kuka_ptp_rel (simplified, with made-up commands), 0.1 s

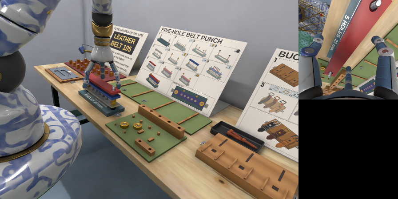R joints 17 32 56 116 -35 50 59, 414 188 94, -1 0 -100, 100 -1 -1, 130, tips 0 -76 149, 61 38 150, -62 37 150. Torso joints 497. Base. Camera 29 -448 386, 66 61 -44, 72 -69 10

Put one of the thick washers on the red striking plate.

GRIP(142.1)
